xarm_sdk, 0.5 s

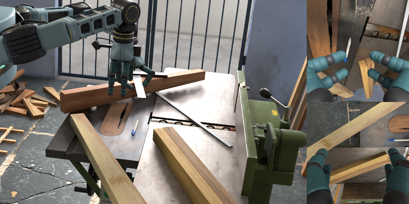R 530 -141 263, 0 0 -100, 0 100 0, 112, tips 19 -66 131, 19 66 131, -19 66 131, -19 -66 131. L 548 184 120, 31 -22 -93, 93 26 25, 36, tips 19 26 111, 19 -26 111, -19 -26 111, -19 26 111. Camera 744 -1552 818, -7 92 -39, 99 11 8
right.set_servo_cartesian([529.7, -140.7, 263.4, -179.9, -0.1, 179.9])
right.set_gripper_position(850)
right.move_thumb(18.6, -65.8, 131.2)
right.move_index(18.6, 65.7, 131.2)
right.move_middle(-18.6, 65.7, 131.2)
right.move_ring(-18.6, -65.7, 131.2)
left.set_servo_cartesian([547.6, 183.7, 119.9, 165.1, 16.7, 101.3])
left.set_gripper_position(275)
left.move_thumb(18.6, 26.0, 110.7)
left.move_index(18.6, -26.4, 110.8)
left.move_middle(-18.6, -25.9, 110.5)
left.move_ring(-18.6, 25.9, 110.6)

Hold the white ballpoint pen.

right.set_servo_cartesian([529.2, -142.3, 263.7, -179.9, -0.1, 179.9])
left.set_servo_cartesian([553.6, 110.9, 68.5, 180.0, 0.1, 90.1])
left.set_gripper_position(139)
left.move_thumb(18.6, 16.8, 106.4)
left.move_index(18.6, -13.0, 105.3)
left.move_middle(-18.6, -13.4, 105.0)
left.move_ring(-18.6, 13.5, 105.1)
